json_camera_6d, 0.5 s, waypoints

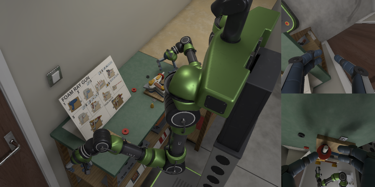R 159 -142 1812, -34 94 10, 94 34 -1, 44, tips 0 -31 130, 12 29 130, -12 30 130. L -283 341 1237, -29 63 72, -89 11 -45, 30, tips 0 24 146, 12 -24 146, -12 -23 146. Base. Camera 1281, 3 -68 -73
{"right": {"position": [0.159, -0.142, 1.812], "rotation": [0.043, -0.088, 0.995, 0.940, 0.340, -0.010], "gripper": 0.044, "thumb": [0.000, -0.031, 0.130], "index": [0.012, 0.029, 0.130], "middle": [-0.012, 0.030, 0.130]}, "left": {"position": [-0.283, 0.341, 1.237], "rotation": [0.366, 0.765, -0.530, -0.886, 0.112, -0.450], "gripper": 0.030, "thumb": [0.000, 0.024, 0.146], "index": [0.012, -0.024, 0.146], "middle": [-0.012, -0.023, 0.146]}, "base": [0.000, 0.000, 0.000]}

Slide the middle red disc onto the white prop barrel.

{"right": {"position": [0.115, -0.077, 1.682], "rotation": [-0.257, -0.567, 0.782, 0.937, 0.052, 0.346], "gripper": 0.045, "thumb": [0.000, -0.032, 0.130], "index": [0.012, 0.031, 0.130], "middle": [-0.012, 0.031, 0.130]}, "left": {"position": [-0.283, 0.342, 1.236], "rotation": [0.366, 0.766, -0.528, -0.886, 0.113, -0.449], "gripper": 0.030, "thumb": [0.000, 0.024, 0.146], "index": [0.012, -0.024, 0.147], "middle": [-0.012, -0.023, 0.146]}, "base": [0.000, 0.000, 0.000]}
